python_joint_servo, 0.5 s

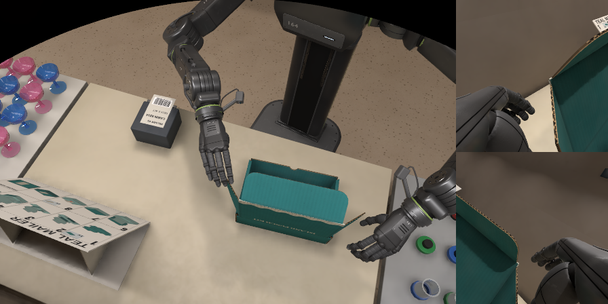R joints 66 24 -55 88 52 -41 23, 653 24 245, 35 47 -81, 69 46 57, 81, tips 13 -9 104, 17 85 105, 4 88 105, -10 90 102, -24 87 87. L joints 88 68 -90 83 110 -36 7, 621 343 183, 15 -46 -88, -98 6 -20, 61, tips 13 -3 104, 18 -77 105, 3 -76 105, -11 -77 102, -23 -78 91. Torso joints 692. Base. Camera 942 211 942, -41 -26 -87, -51 86 -2
right.servo_j([1.158, 0.423, -0.954, 1.543, 0.913, -0.721, 0.398])
right.gripper.move(0.081)
right.move_thumb(0.013, -0.009, 0.104)
right.move_index(0.017, 0.085, 0.105)
right.move_middle(0.004, 0.088, 0.105)
right.move_ring(-0.010, 0.090, 0.102)
right.move_little(-0.024, 0.087, 0.087)
left.servo_j([1.533, 1.195, -1.575, 1.452, 1.923, -0.627, 0.119])
left.gripper.move(0.061)
left.move_thumb(0.013, -0.003, 0.104)
left.move_index(0.018, -0.077, 0.105)
left.move_middle(0.003, -0.076, 0.105)
left.move_ring(-0.011, -0.077, 0.102)
left.move_little(-0.023, -0.078, 0.091)
torso.move(0.692)
base.move(0.000, 0.000, 0.000)

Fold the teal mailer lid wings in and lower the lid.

right.servo_j([1.315, 0.172, -0.942, 0.847, 1.484, -0.940, -0.124])
right.gripper.move(0.062)
right.move_thumb(0.013, 0.003, 0.104)
right.move_index(0.018, 0.077, 0.105)
right.move_middle(0.004, 0.078, 0.105)
right.move_ring(-0.010, 0.078, 0.102)
right.move_little(-0.023, 0.078, 0.091)
left.servo_j([1.534, 1.196, -1.574, 1.453, 1.923, -0.628, 0.119])
left.move_middle(0.004, -0.077, 0.106)
left.move_ring(-0.010, -0.077, 0.102)
base.move(0.000, 0.000, -0.001)
